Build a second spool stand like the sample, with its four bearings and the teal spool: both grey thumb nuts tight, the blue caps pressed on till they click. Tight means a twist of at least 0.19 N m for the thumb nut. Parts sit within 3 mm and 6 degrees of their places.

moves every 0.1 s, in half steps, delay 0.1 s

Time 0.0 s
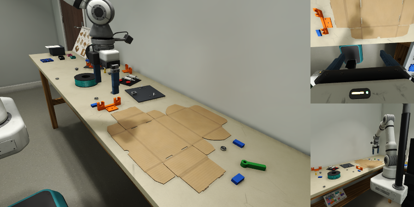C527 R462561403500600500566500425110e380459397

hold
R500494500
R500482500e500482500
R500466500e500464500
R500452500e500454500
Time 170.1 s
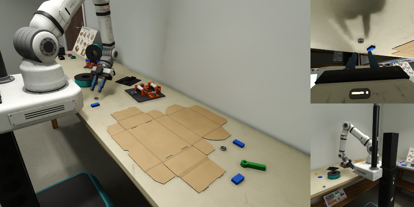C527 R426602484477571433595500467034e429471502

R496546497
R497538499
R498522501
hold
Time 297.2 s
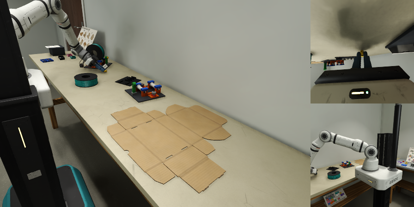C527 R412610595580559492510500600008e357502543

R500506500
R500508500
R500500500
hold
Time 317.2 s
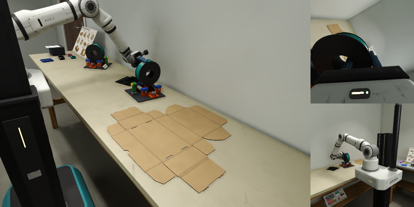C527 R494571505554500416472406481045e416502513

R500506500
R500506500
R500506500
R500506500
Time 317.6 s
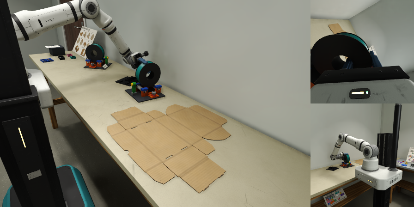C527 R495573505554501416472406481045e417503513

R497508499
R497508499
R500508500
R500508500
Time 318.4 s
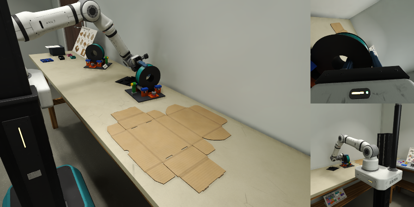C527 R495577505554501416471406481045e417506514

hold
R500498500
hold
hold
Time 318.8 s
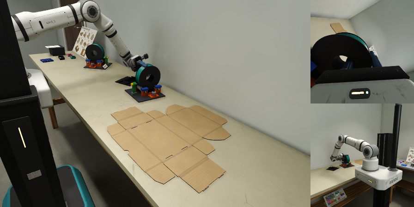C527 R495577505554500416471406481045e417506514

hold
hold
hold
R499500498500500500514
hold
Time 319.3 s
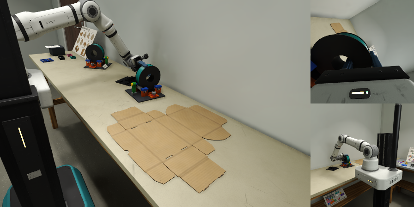C527 R495577505554500416471406481045e417506514

hold
hold
hold
hold
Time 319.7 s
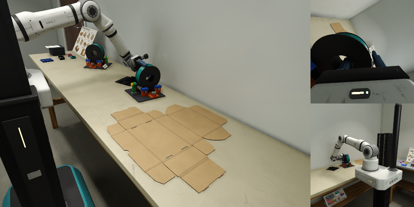C527 R495577505554500416471406481059e417506514

R490500516
R479500533
R471500544
R470498543
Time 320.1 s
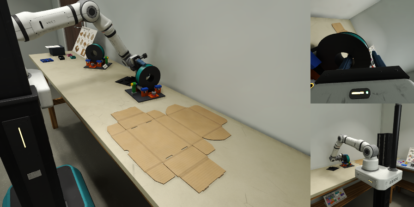C527 R492577510554500416471406481059e416507515

R472494542
R475488538
R482464530
R489438517
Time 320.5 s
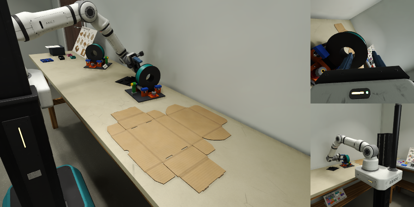C527 R486575518554500416471406481059e412507520

R495416507
R497408504
R498406501
R500410500
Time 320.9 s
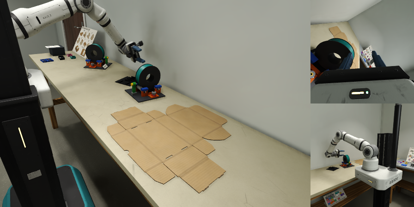C527 R485558520555500416471406481059e408497518

R500426500
R500448500
R500474500
R500490500500500500500
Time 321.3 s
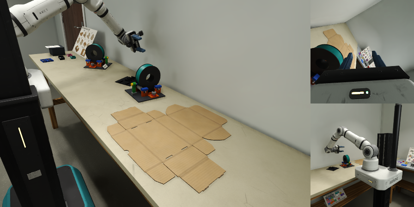C527 R485544520554500416471406481059e405487515

hold
hold
hold
hold
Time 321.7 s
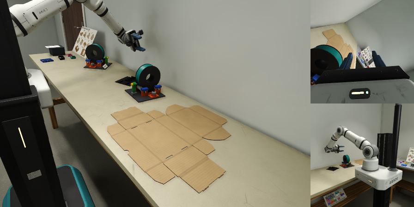C527 R485544520554501416471406481059e405486515

hold
hold
hold
hold
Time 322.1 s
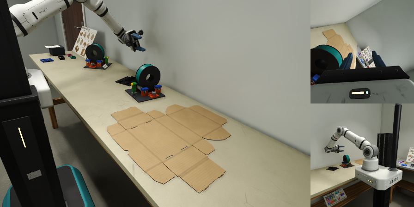C527 R485544520554501416471406481059e405486515

done
